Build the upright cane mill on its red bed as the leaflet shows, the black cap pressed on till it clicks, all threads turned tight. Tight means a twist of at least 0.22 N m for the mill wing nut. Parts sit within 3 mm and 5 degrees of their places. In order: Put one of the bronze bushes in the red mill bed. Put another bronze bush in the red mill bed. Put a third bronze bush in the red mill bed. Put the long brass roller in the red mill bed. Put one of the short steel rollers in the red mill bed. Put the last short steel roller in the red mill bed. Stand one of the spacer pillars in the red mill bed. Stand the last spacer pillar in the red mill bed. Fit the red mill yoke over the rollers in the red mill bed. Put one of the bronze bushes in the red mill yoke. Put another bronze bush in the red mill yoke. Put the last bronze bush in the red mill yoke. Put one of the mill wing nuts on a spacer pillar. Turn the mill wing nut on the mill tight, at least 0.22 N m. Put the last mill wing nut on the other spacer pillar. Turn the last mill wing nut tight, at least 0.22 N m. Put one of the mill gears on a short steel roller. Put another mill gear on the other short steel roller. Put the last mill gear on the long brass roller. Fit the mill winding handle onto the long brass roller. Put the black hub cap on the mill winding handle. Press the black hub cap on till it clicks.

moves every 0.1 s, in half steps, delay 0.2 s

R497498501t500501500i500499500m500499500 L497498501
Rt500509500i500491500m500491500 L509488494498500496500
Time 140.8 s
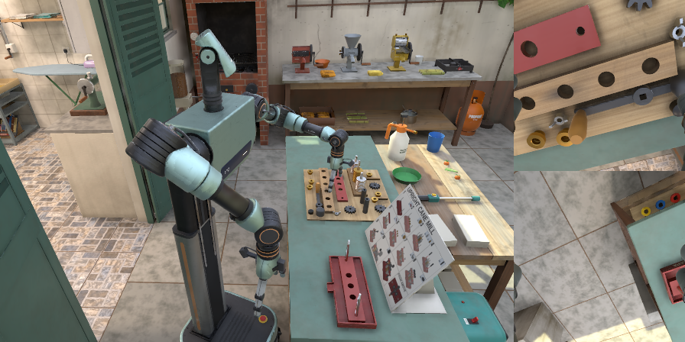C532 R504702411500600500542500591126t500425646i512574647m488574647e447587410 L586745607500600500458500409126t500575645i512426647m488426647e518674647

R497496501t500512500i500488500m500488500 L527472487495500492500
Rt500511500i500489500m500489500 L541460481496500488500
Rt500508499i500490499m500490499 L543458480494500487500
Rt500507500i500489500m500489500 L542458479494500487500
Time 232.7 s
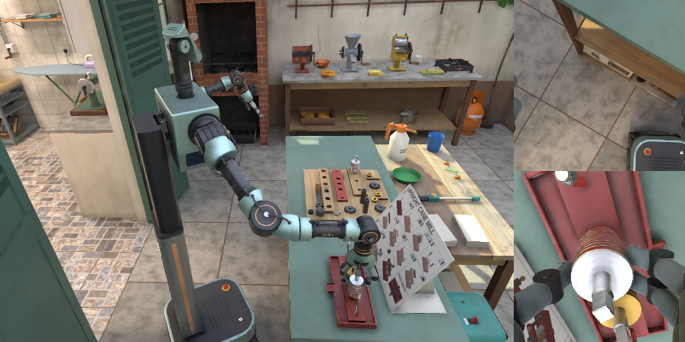C532 R580748456499600500405499532039t500472645i512528646m488528646e501678459 L489700726540590518542500409126t500575645i512426647m488426647e393670691

R496500502498498499500
R496500502
R497500501
R497502501
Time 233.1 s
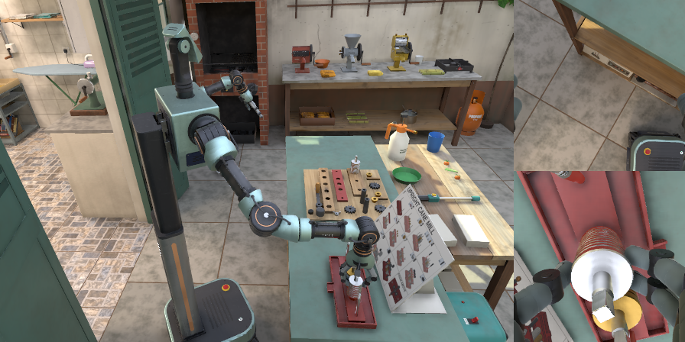C532 R579750457499600499405499531039t500472645i512528646m488528646e501679460 L489700726540590518542500409126t500575645i512426647m488426647e393670691

R497500501
R496500502
R496498502
hold
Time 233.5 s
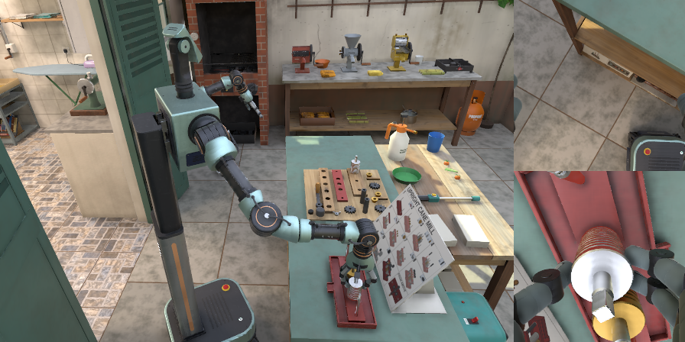C532 R580752457499600499405499531039t500472645i512528646m488528646e501680461 L489700726540590518542500409126t500575645i512426647m488426647e393670691

Rt500532486i500472490m500472490
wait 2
R497498501t500517495i500485496m500485496
Rt500501500i500500501m500500501
Rt500498500i500501500m500501500
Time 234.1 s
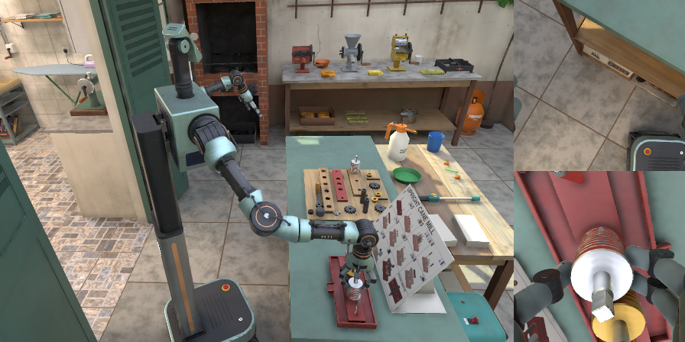C532 R579752457499600499405499531039t500472645i512528646m488528646e501680461 L489700727540590518542500409126t500575645i512426647m488426647e393670691

Rt500498500i500503500m500503500
Rt500497499i500503499m500503499
Rt500495500i500505500m500505500
Rt500495500
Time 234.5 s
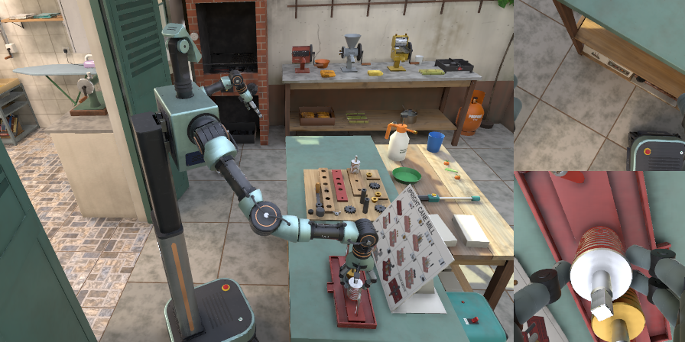C532 R579752457499600499405499531044t500469645i512530647m488531647e501680462 L489700727540590518542500409126t500575645i512426647m488426647e393670691

hold
Rm500501500
hold
R497484498
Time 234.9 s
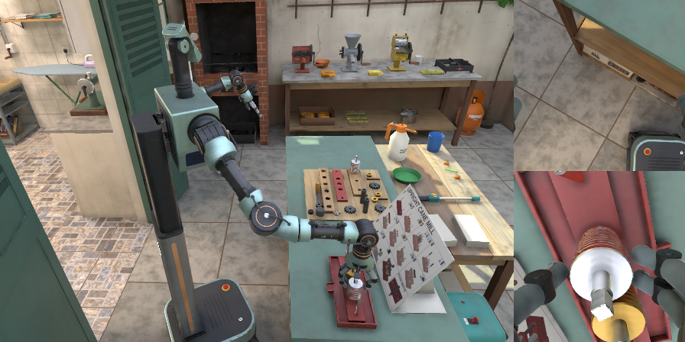C532 R579752457499600499405499531053t500464645i512534647m488535647e501681462 L489700727540590518542500409126t500575645i512426647m488426647e393670691

R497458498t500500501
R498430499500508500500t500498501i500502500m500502500
R499408502501520498500
R507410507501540498500t500498500i500502500
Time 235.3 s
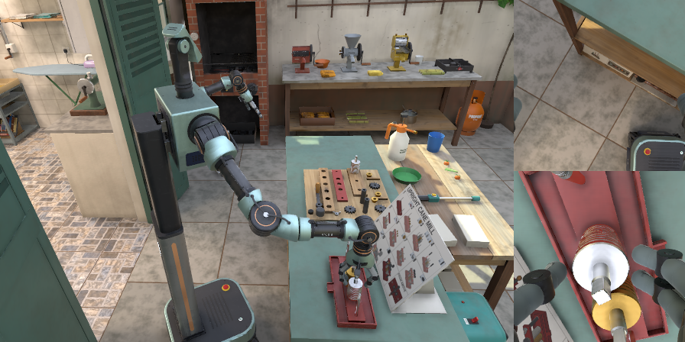C532 R579747457499600499405499532054t500464645i512535647m488535647e501679460 L489700727540590518542500409126t500575645i512426647m488426647e393670691

R521428516500566500500
R533454526502584501500
R544472535501592498500
R542484534501580498500
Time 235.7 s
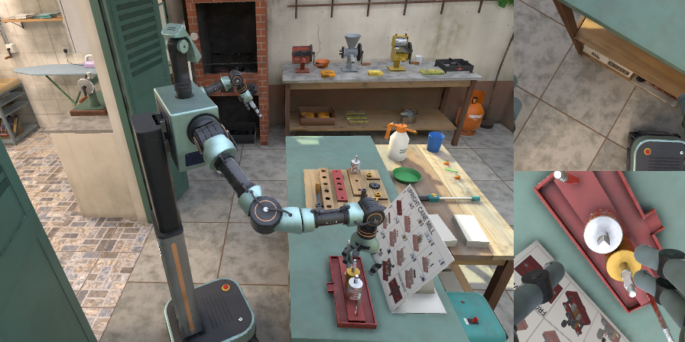C532 R582731459499600500422500563057t500462646i512536647m488536647e502672456 L489700727540590518542500409126t500575645i512426647m488426647e393670691

R533492526500562500500
R519496514498538499500
R506498506498518499500
hold
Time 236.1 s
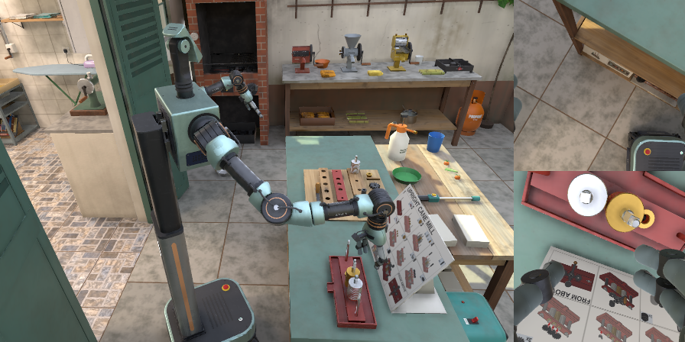C532 R591728466500600500466500594058t500462646i512536647m488536647e512675467 L489700727540590518542500409126t500575645i512426647m488426647e393670691

hold
hold
hold
hold
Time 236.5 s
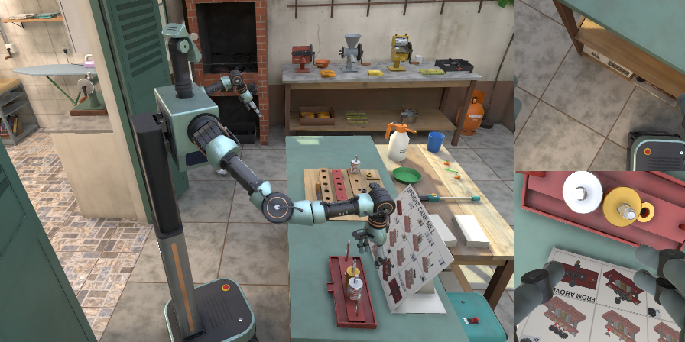C532 R591728466500600500468500595058t500462646i512536647m488536647e512675468 L489700727540590518542500409126t500575645i512426647m488426647e393669691

R499500497
R499500497
hold
hold
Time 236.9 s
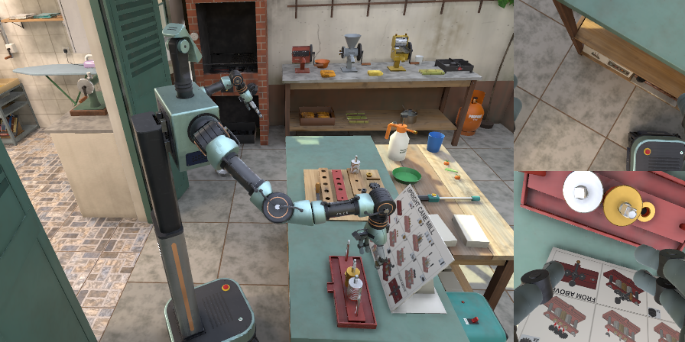C532 R592728466500600500468500595058t500462646i512536647m488536647e512675468 L489700727540590518542500409126t500575645i512426647m488426647e393670691

B502501502
B507505511
B516512524
B526520538
B534526549
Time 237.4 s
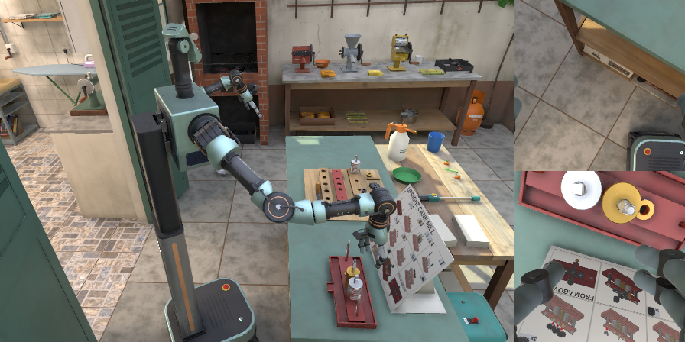C532 R594729470500600500466500594058t500462646i512536647m488536647e517675475 L486699729540590519544500410126t500575645i512426647m488426647e391670693

B541532560
B546537569
B550540575
B552542579
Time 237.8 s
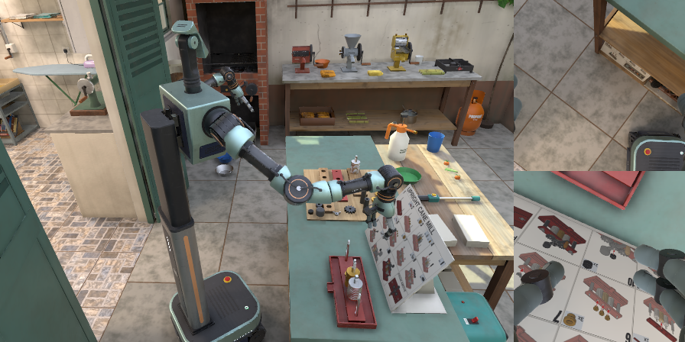C532 R611729507500600500455500589058t500462646i512536647m488536647e532676499 L472700751537590524555500416126t500575645i512426647m488426647e382670702

B551542579
B550542578
B548541575
B543535566
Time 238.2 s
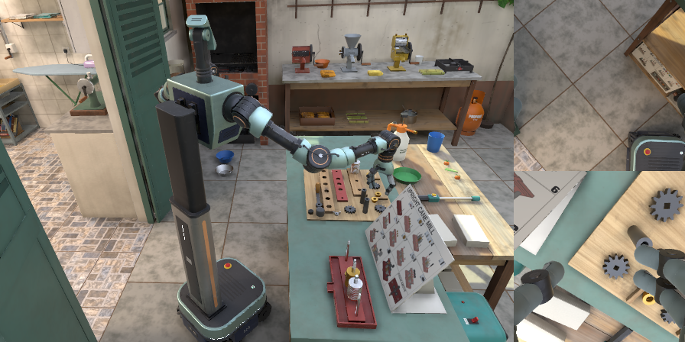C532 R629729576500600500436500577058t500462646i512536647m488536647e553675550 L440700783531590531572500430126t500575645i512426647m488426647e362669715

B538530558
B532524548
B524518536
B514511521
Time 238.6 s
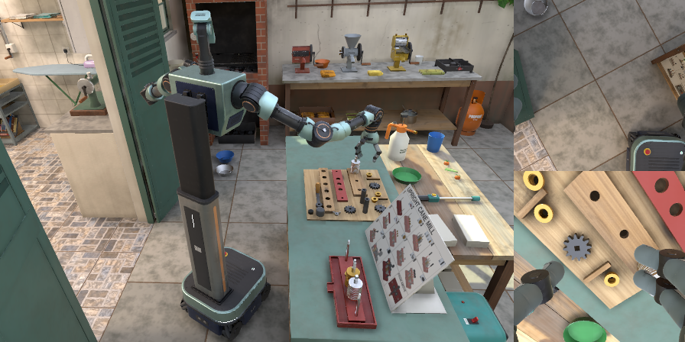C532 R630728647500600499421501561058t500462646i512536647m488536647e563675607 L400700808523590537585499448126t500575645i512426647m488426647e338669724

B506504509
hold
hold
hold
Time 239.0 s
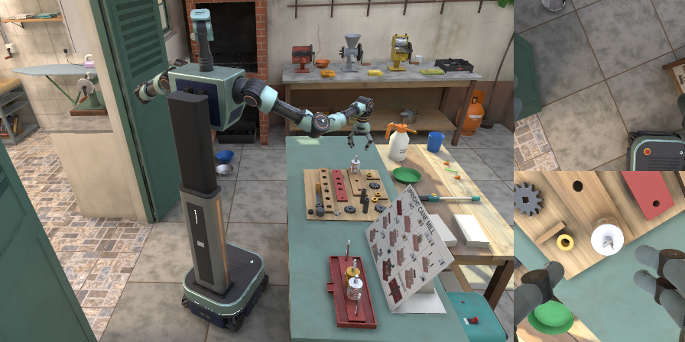C532 R628728664500600499418501557058t500462646i512536647m488536647e563675617 L389700812521590538588499452126t500575645i512426647m488426647e334669725

hold
hold
hold
hold
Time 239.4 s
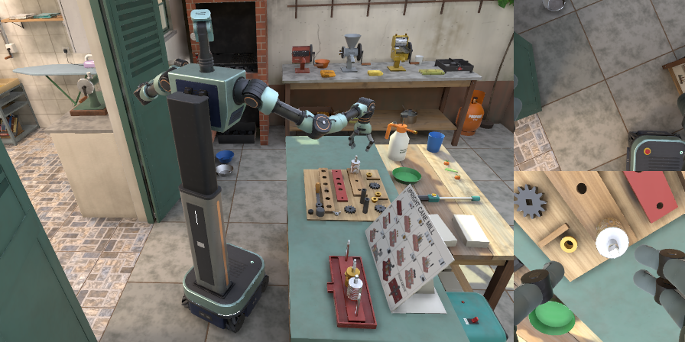C532 R629729662500600500418500557058t500462646i512536647m488536647e563676617 L390700810521590538588500452126t500575645i512426647m488426647e335670725

hold
hold
R498500499
R495510508
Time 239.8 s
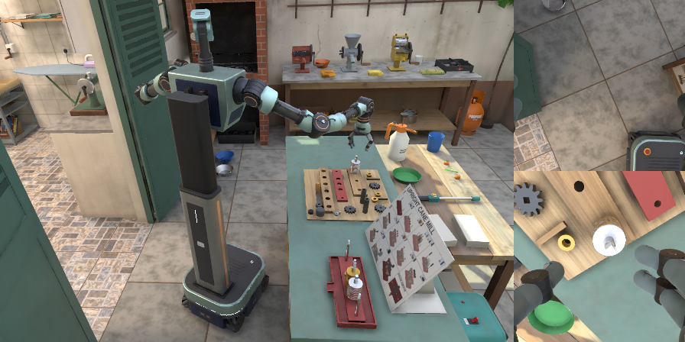C532 R628728663500600500418500557058t500462646i512536647m488536647e563675617 L390700811521590538588500452126t500575645i512426647m488426647e334669725

R489526517
R489546517500498500500
R491560511
R495560504500498500500
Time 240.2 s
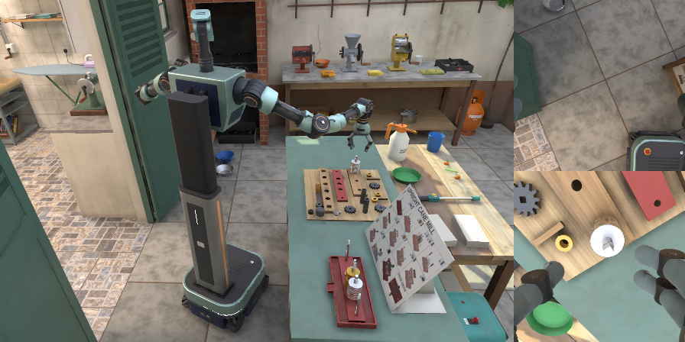C532 R627732665500600500418500557058t500462646i512536647m488536647e562678620 L390700811521590538588500452126t500575645i512426647m488426647e335670725

R497552498
R499528497
R499508497
R498498499
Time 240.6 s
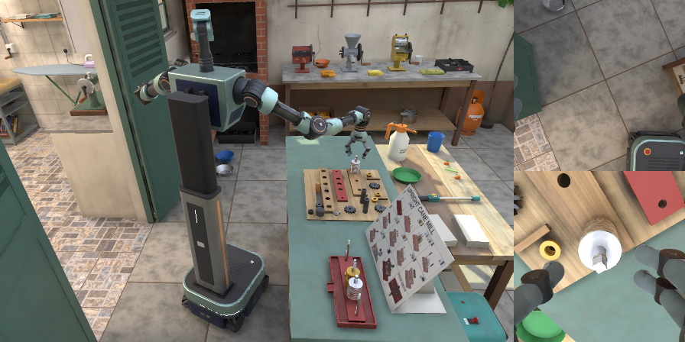C532 R627744666500600499417500556058t500462646i512536647m488536647e560681623 L390700811521590538588500452126t500575645i512426647m488426647e334670725

hold
R498500499
R498514499503500499500
R498528499
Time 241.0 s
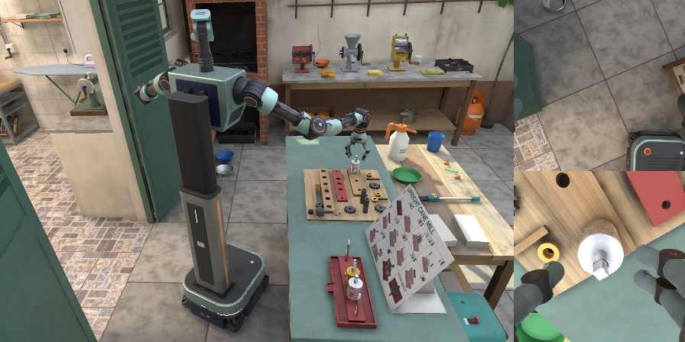C532 R627745666500600499417500556058t500462646i512536647m488536647e560681623 L390700811521590538588500452126t500575645i512426647m488426647e334670725

R497538498
R498536499
R498530499
R498522499
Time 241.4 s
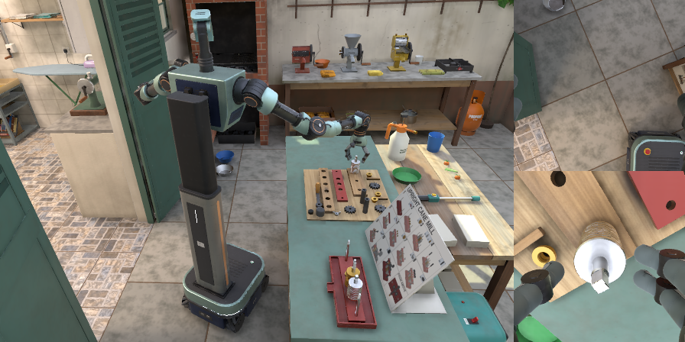C532 R626751666500600501417500556058t500462646i512536647m488536647e559682626 L390700811521590538588500452126t500575645i512426647m488426647e334670725

hold
hold
hold
R498498496t500504500i500496500m500496500
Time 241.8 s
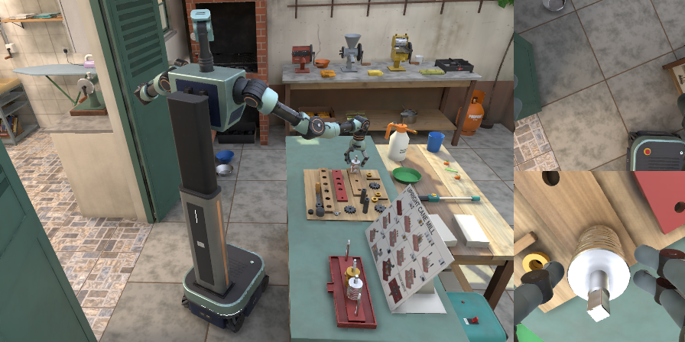C532 R627755667500600501417500556058t500462646i512536647m488536647e558682627 L390700811521590538588500452126t500575645i512426647m488426647e334670725

Rt500512500i500488500m500488500
Rt500512500i500488500
Rt500503499i500497499m500497499
R498498499t500513496i500491498m500491498
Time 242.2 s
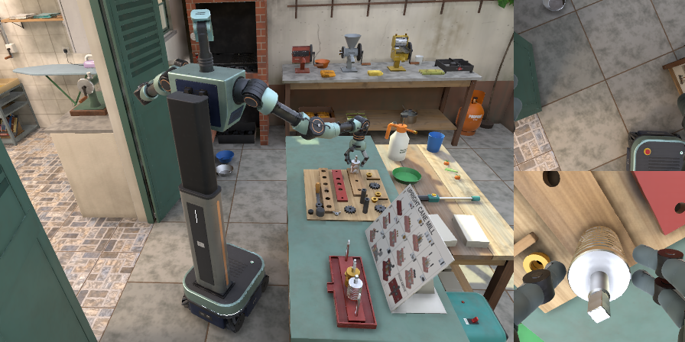C532 R626755666500600501417500556046t500468646i512531647m488531647e558683627 L390700811521590538588500452126t500575645i512426647m488426647e334670725

Rt500526490i500482494m500481494
Rt500534485i500475491m500474491
hold
Rt500534485i500474491m500473491
hold
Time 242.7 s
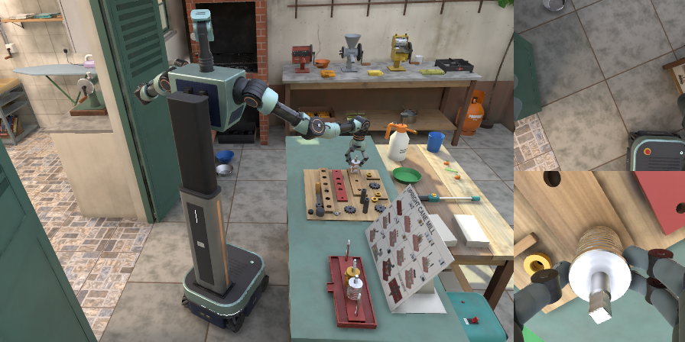C532 R627755666500600500417500556039t500471645i512527646m488527646e558682627 L390700811521590538588500452126t500575645i512426647m488426647e334670725

hold
R497482501
R497468501
R498454499500510500500
R499446497500522500500
R496436495501544498500
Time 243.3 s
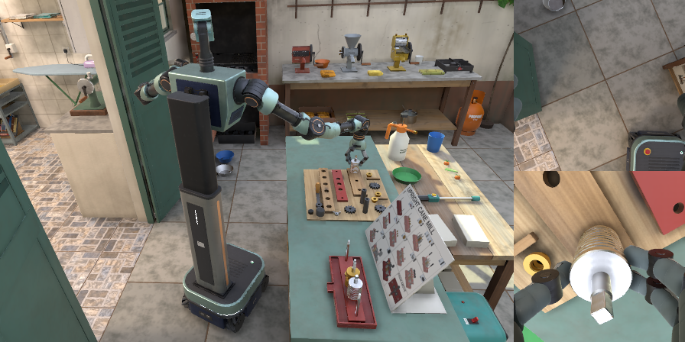C532 R627753667500600500417500556039t500472644i512527646m488528646e559682625 L391700811521590538588500452126t500575645i512426647m488426647e334669725

R496434495501566498500
R496432495500582500500
R495430497500592500500
R496430495500594500500
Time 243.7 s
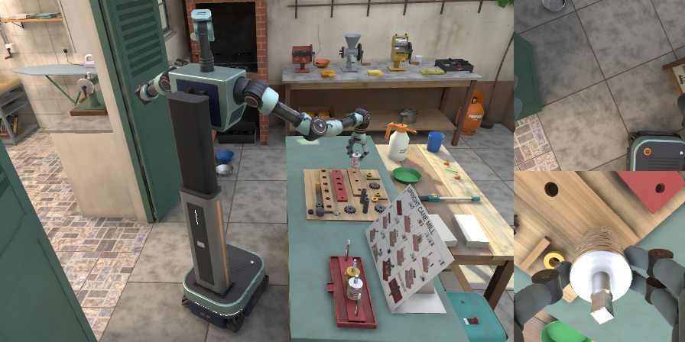C532 R627742666500600501443500582039t500472644i512527646m488528646e560680620 L390700811521590538588500452126t500575645i512426647m488426647e334669725

R494430491500594500500
R494430487500596500500
R492430483501596498500
R491432477501598498500
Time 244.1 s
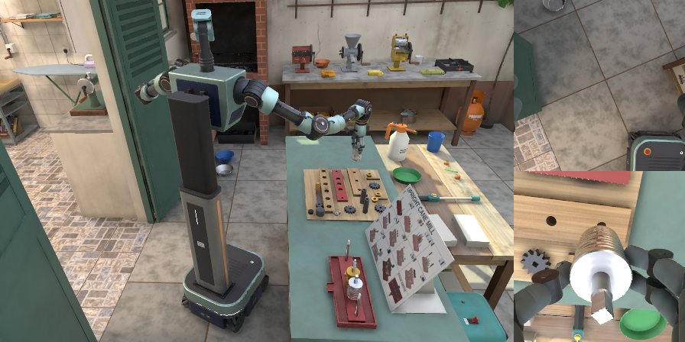C532 R627729665500600500506500600039t500472644i512527646m488528646e563676616 L391700811521590538588500452126t500575645i512426647m488426647e334669725

R489436472500594500500
R489444465500592500500
R487450461500590500500
R485466460500574500500
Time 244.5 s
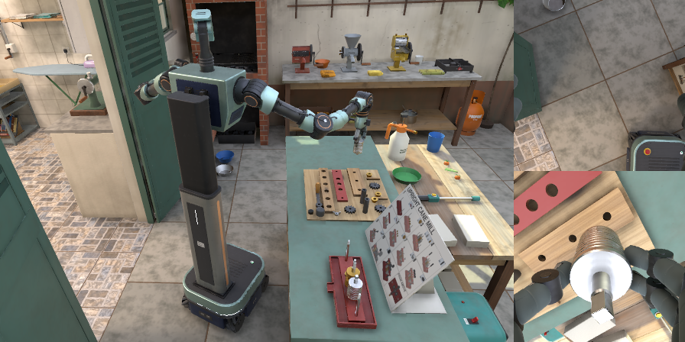C532 R625718660501600499568500573039t500472644i512527646m488528646e565670608 L391700811521590538588500452126t500575645i512426647m488426647e334669725

R487480468500554500500
R491488480500530500500
hold
hold
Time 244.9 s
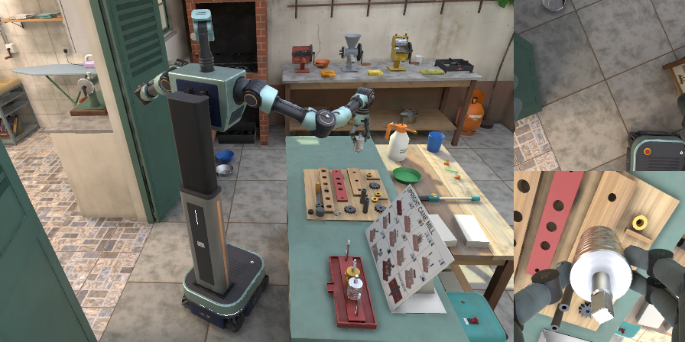C532 R624713653500600499594500534039t500472644i512527646m488528646e566664599 L391700811521590538588500452126t500575645i512426647m488426647e334669725

hold
R494490498
hold
B498499497
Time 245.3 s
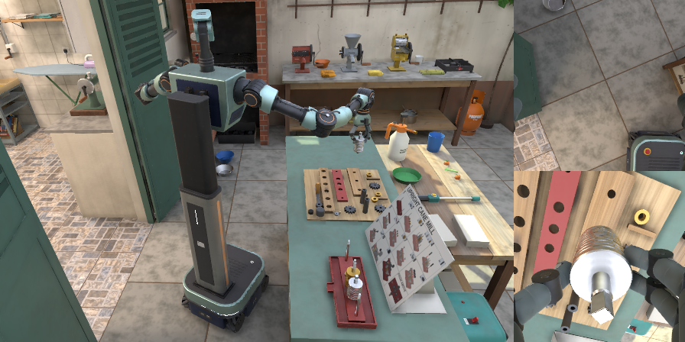C532 R624713653500600499595500532039t500472644i512527646m488528646e566664599 L391700811521590538588500452126t500575645i512426647m488426647e334670725

B493496488
B486493476
B477489462
B470485451
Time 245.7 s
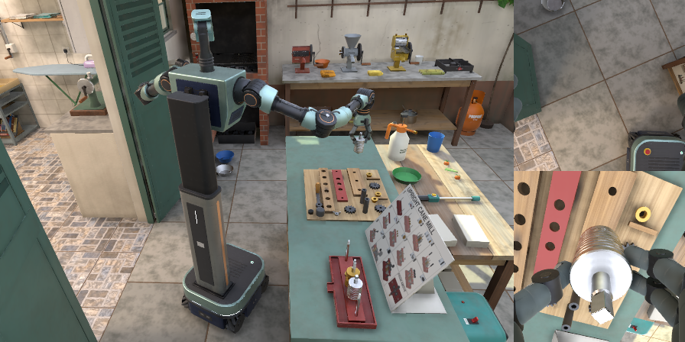C532 R624713648500600499595500530039t500472644i512527646m488528646e564664592 L394700811522590538587499450126t500575645i512426647m488426647e337669725

B464482440
B459480431
B455479426
B453478423
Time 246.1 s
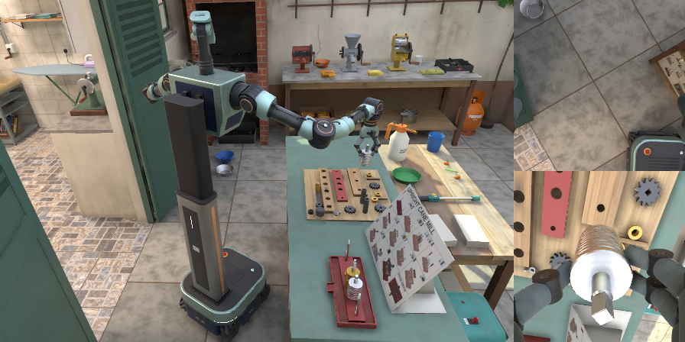C532 R623713612500600499598500518039t500472644i512527646m488528646e558663565 L416700802527590535580500440126t500575645i512426647m488426647e347668725

B452478420
B453479421
B456480426
Rt500533486i500473490m500472489 B459481431
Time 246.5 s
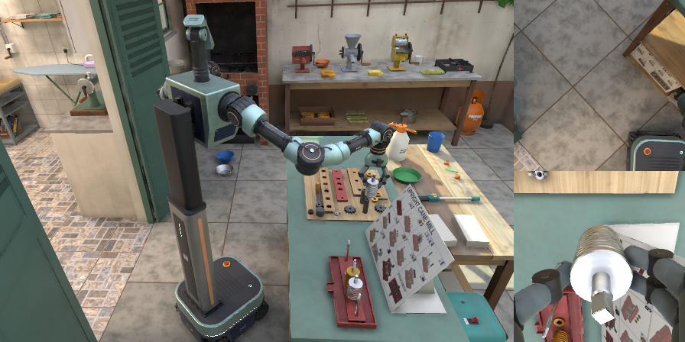C532 R610713540500600499600500493039t500472644i512527646m488528646e531663508 L456700776534590527562500422126t500575645i512426647m488426647e373669718

B464483439
B470486450
R496488510498500499500 B477488461
R496488510 B485492473
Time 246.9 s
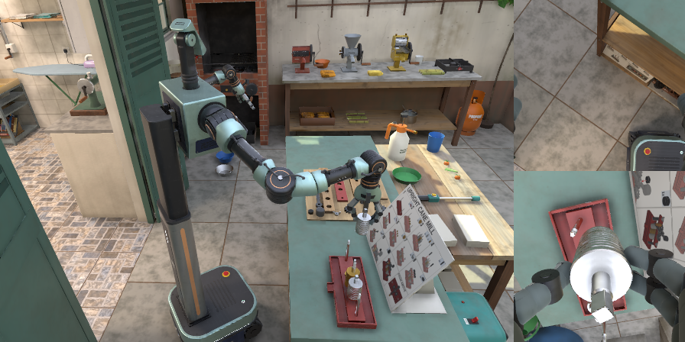C532 R589713494500600499597500476039t500472645i512527646m488528646e511664481 L478699753538590521548500412126t500575645i512426647m488426647e385670712

B492496486
hold
hold
hold
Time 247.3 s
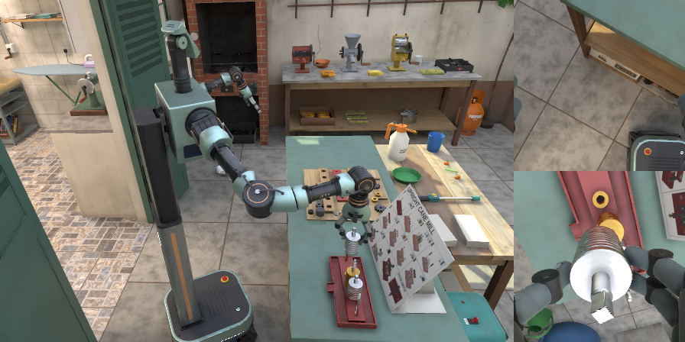C532 R576713473500600499595500468039t500472645i512527646m488528646e497664467 L488699741540590518540500409126t500575645i512426647m488426647e392670708

R494490498
hold
hold
hold
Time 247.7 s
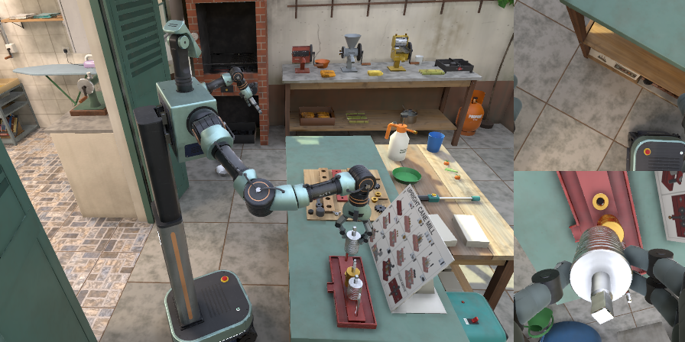C532 R577713475500600498595500468039t500472645i512527646m488528646e497663467 L489700742540590517540500409126t500575645i512426647m488426647e391669708

hold
hold
hold
R505490527
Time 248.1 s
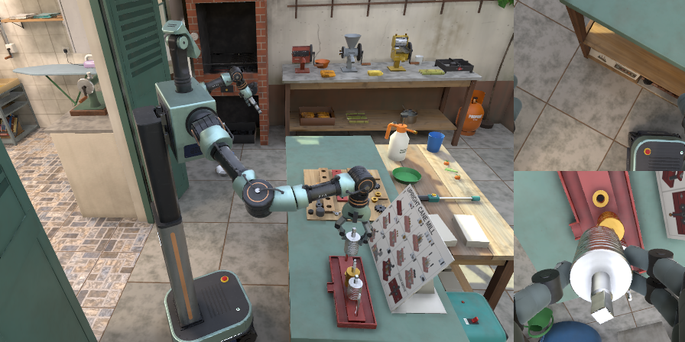C532 R576713474500600499595500468039t500472645i512527646m488528646e497664467 L488700741540590518540500409126t500575645i512426647m488426647e392670708

R513496546498500499500
R517526551
R513560539497500498500
R505588522
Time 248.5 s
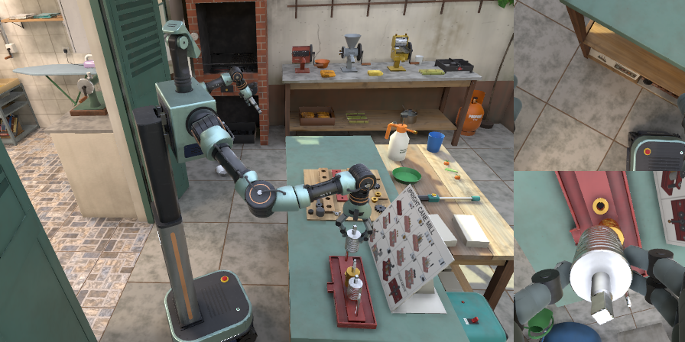C532 R578714479500600498595500468039t500472645i512527646m488528646e500668471 L488700741540590518540500409126t500575645i512426647m488426647e391669708

R498594506
R494594498
R493584500501500498500
R494558501
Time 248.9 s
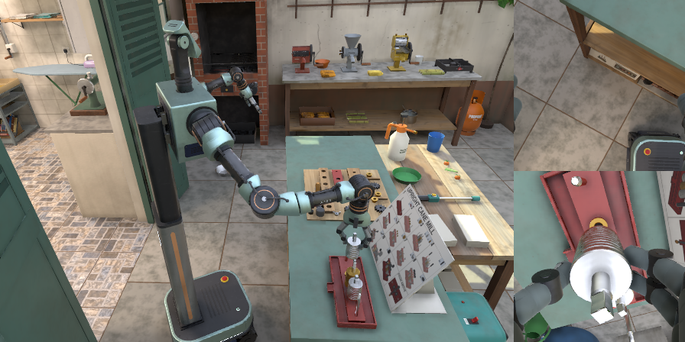C532 R581731484500600497595499468039t500472645i512527646m488528646e500678479 L489700742540590517540500409126t500575645i512426647m488426647e391669708

R496536502
R499510502
hold
hold
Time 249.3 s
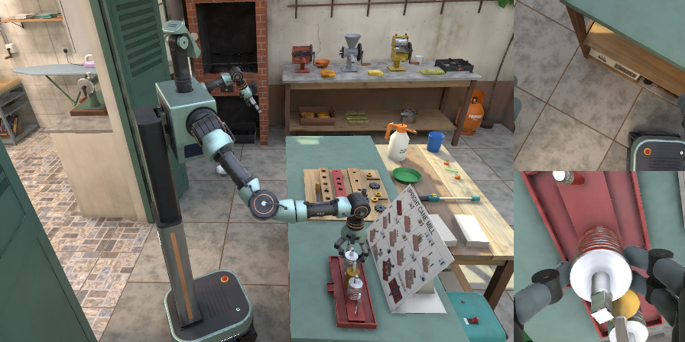C532 R580747483501600498595499468039t500472645i512527646m488528646e500684484 L488700742540590518540500409126t500575645i512426647m488426647e391669708

hold
R494490501
hold
R496492500
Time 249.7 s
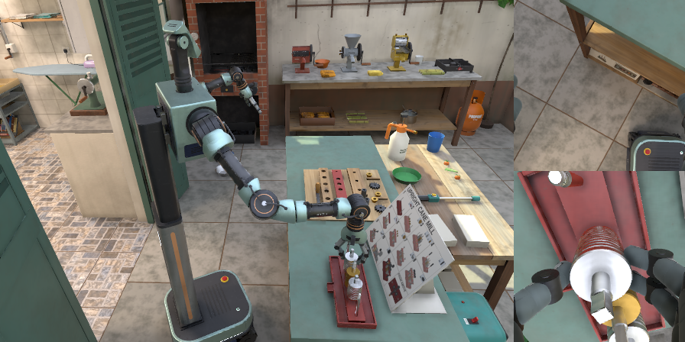C532 R580747484501600498595498468039t500472645i512527646m488528646e500684484 L488700742540590518540500409126t500575645i512426647m488426647e391669708

R498494496
R497498493
R498500496
R496500500
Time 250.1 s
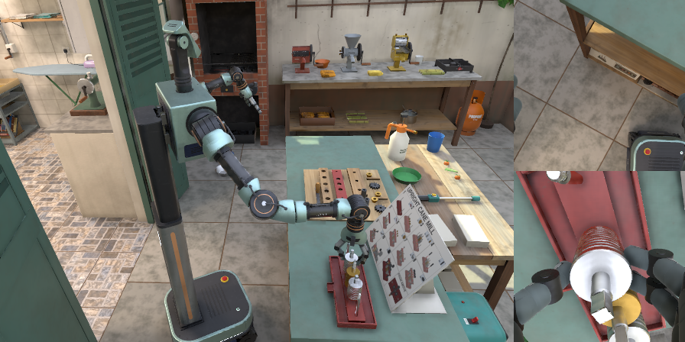C532 R580748483501600498595498468039t500472645i512527646m488528646e500684484 L488700742540590517540500409126t500575645i512426647m488426647e391669708

R496500502
R494500501
R496500502
R497502501
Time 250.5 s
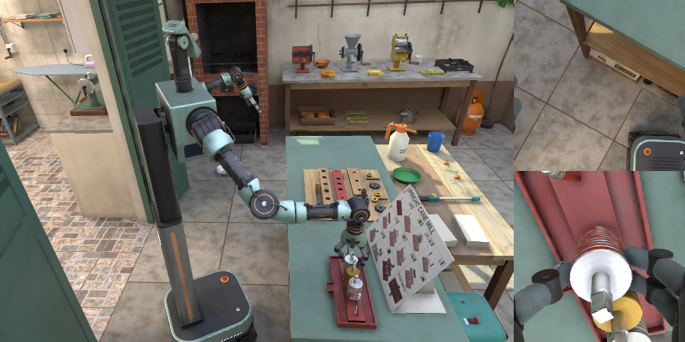C532 R580750483501600498595499468039t500472645i512527646m488528646e500684484 L488700742540590518540500409126t500575645i512426647m488426647e391669708

R497502501
R494500501
R496494502
hold
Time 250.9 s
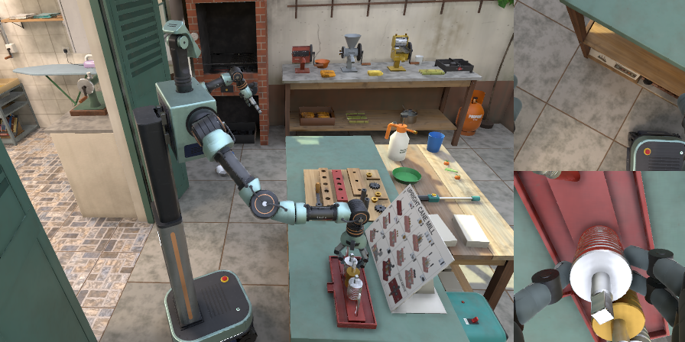C532 R580752482501600498595498468039t500472645i512527646m488528646e500685485 L488700742540590518540500409126t500575645i512426647m488426647e391669708

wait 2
R496500500t500517495i500486496m500485496
Rt500500501i500499500m500499500
Rt500498500i500501500m500501500
Rt500497500i500503500m500503500
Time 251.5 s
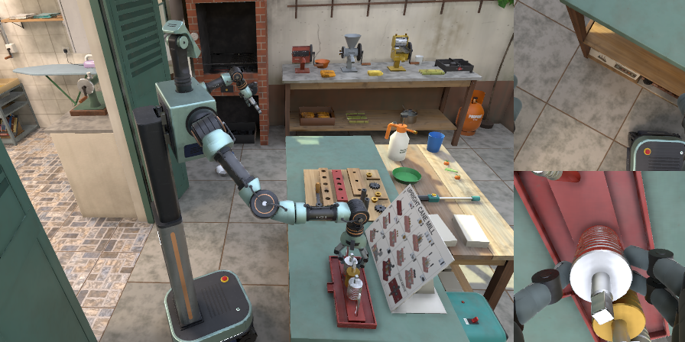C532 R580752483501600498595498468039t500471645i512527646m488528646e500685486 L488700742540590517540500409126t500575645i512426647m488426647e391669708

Rt500497500i500503500m500503500
Rt500495500i500505500m500505500
Rt500496500i500505500
hold
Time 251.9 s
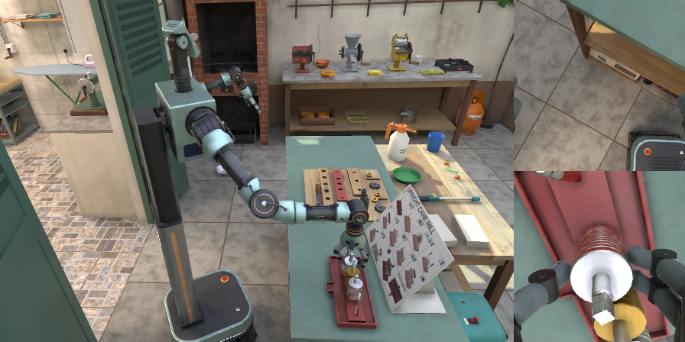C532 R580753483501600497595498468046t500468645i512531646m488531647e500685486 L488700742540590517540500409126t500575645i512426647m488426647e392670708

Ri500502500
hold
R498486499
R498464499
R498438499t500508500i500492500m500492500
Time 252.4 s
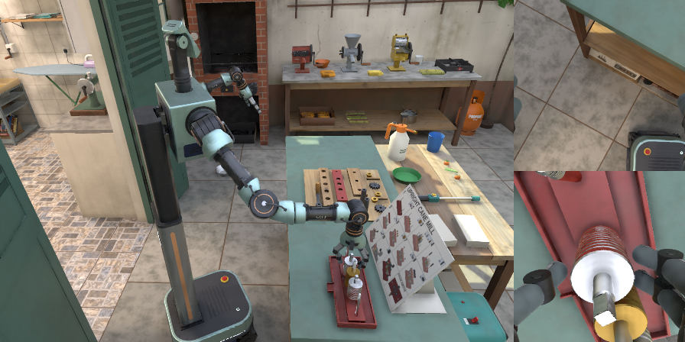C532 R580753483501600497595498468053t500464645i512535646m488535647e500685486 L488700742540590517540500409126t500575645i512426647m488426647e392670708

R498418499t500503500i500497500m500497500
R501414506502494501500t500515497i500489498m500488498
R505424515503480502500t500504500i500495500m500495500
R512444529503472502500t500504501m500495500
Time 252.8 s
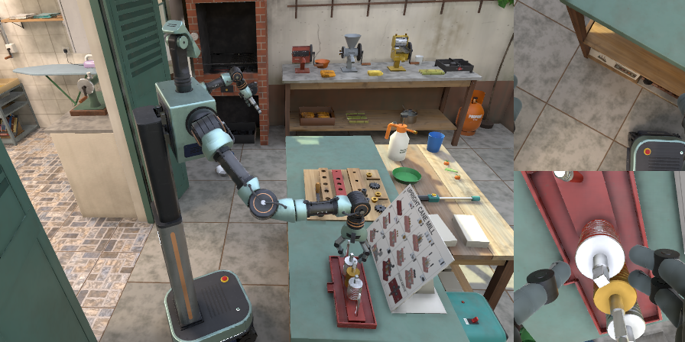C532 R580742483501600497595498468045t500469645i512531647m488531647e500681481 L488700742540590517540500409126t500575645i512426647m488426647e392670708

R522460544502468501500t500500501
R523478550502472501500t500514496i500489497m500489497
R520488543502478501500t500501500i500498500m500499500
R510494525502486501500t500507499i500494499m500494499
